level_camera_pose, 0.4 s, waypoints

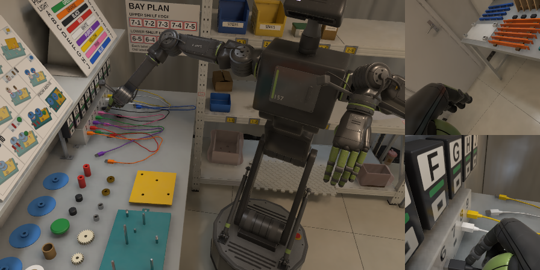R -402 844 1315, -56 83 9, 10 -4 99, 2, tips 15 34 125, 16 59 126, 6 43 74, -10 41 65, -21 39 59. L 354 516 597, 0 100 0, 44 0 90, 96, tips 15 12 123, 21 -106 124, 4 -106 125, -13 -107 122, -28 -104 102. Base. Camera 889, 3 60 80, 100 -6 0
R400711579444583509510496599002t500500500i500500500m500500500r500500500l500500500 L589629399500600500544500590096t500500500i500500500m500500500r500500500l500500500 B500500500

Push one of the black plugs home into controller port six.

R399711578444583509510496599000t502521492i503478491m500500497r500500497l501500497
